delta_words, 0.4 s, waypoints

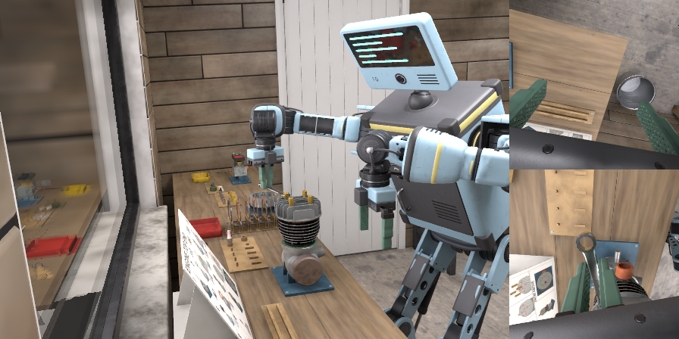R 16 393 1465, -2 100 0, 89 2 45, 12. L 258 408 1027, -1 100 1, 19 1 -98, 110. Base. Camera 672, -1 23 97, 100 6 0

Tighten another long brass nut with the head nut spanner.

R right 55 up 2 away 12 cw 24 tipright 1 close 12 L right 2 near 1 tipleft 1 B500500500
